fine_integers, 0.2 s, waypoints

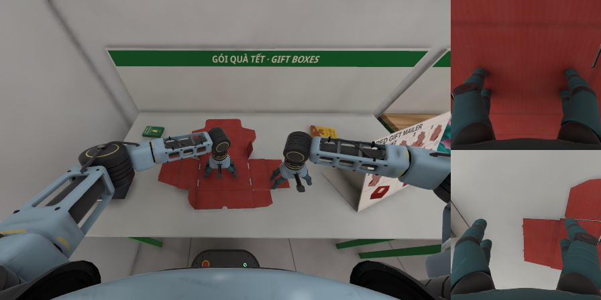R 396 -256 74, 1 -24 -97, -2 97 -24, 112, tips 19 -66 131, 19 66 131, -19 66 131, -19 -66 131. L 467 22 14, 0 0 -100, -2 100 0, 112, tips 19 66 131, 19 -66 131, -19 -66 131, -19 66 131. Base. Head 0 52. Camera 125 -1 617, 62 0 -79, 0 -100 0
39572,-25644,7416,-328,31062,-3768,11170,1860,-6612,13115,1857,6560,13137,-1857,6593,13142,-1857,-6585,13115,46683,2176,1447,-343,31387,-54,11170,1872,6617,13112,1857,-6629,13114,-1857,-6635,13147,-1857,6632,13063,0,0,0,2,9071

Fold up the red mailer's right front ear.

36030,-26825,5657,-324,31215,-3780,11124,1860,-6599,13196,1857,6543,13172,-1857,6631,13127,-1857,-6559,13148,46657,2297,546,-307,31419,-78,10133,1772,6215,13313,1857,-6165,13297,-1857,-6335,13275,-1857,6032,13363,-2,2,-1,-18,9066
